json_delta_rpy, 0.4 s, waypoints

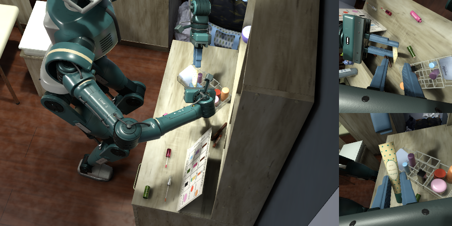R 469 -79 164, -29 77 -57, 96 26 -14, 17. L 465 -15 229, 7 -63 -78, -30 73 -62, 27. Base. Camera 556 -1139 1722, -9 51 -86, 98 18 1

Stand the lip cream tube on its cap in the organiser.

{"right": {"position": {"x": 0.2, "y": 0.0, "z": -0.3}, "grip": 0.00}, "left": {"position": {"x": 3.8, "y": -21.8, "z": -24.6}, "rotation": {"roll": 0.0, "pitch": 0.0, "yaw": -0.5}}}
